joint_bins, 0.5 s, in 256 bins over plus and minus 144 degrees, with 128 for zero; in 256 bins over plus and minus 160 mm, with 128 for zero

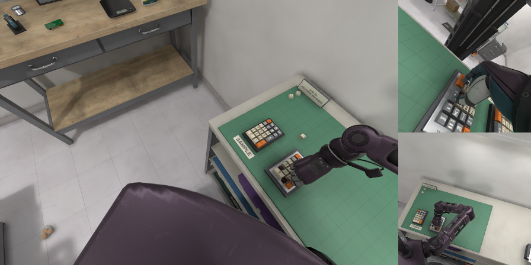R joints 80 59 -108 107 109 -71 -106, 344 -215 56, 9 -6 -99, -82 57 -11, 21, tips 12 16 105, 12 63 106, 6 37 63, -8 34 55, -18 33 50. Torso joints 737. Base. Camera 107 25 588, 42 20 -89, 42 -91 0

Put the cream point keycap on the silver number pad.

129 130 128 124 134 136 140 33 128 132 128 128 123 128 128 128 128 128 128 128 128 128 128 127 128 128 128
